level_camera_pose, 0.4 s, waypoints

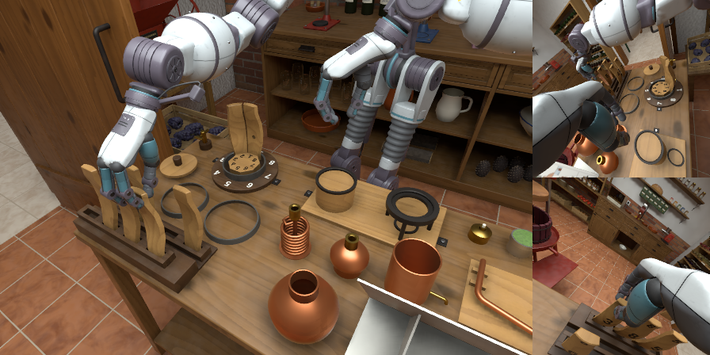R -274 431 484, -5 100 -7, -53 -9 -84, 10, tips 22 42 152, 30 72 154, 6 73 154. L 144 370 662, 0 100 0, 99 0 14, 25, tips 21 -36 153, 30 -81 155, 6 -80 155. Base. Camera 654, -4 64 77, 100 6 0
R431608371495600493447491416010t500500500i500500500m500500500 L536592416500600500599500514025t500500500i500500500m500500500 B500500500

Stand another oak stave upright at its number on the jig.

R432598378495600493447491416000t502512496i499491497m500494498 L536593416500600500599500514025t500501500
